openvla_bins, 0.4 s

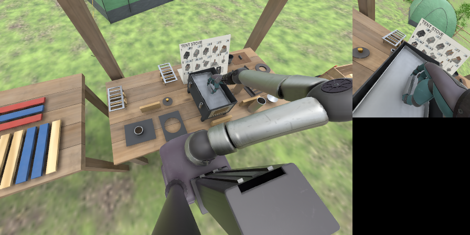R 233 -198 797, -15 47 87, -33 -85 41, 36, tips 15 12 125, 15 81 125, 6 45 62, -10 43 56, -22 42 51. Base. Camera 801, 0 -44 -90

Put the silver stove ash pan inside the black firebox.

128 139 151 128 128 128 55 128 128 128 128 128 128 128 128 128 128 128 128 128 128 128 128 128 128
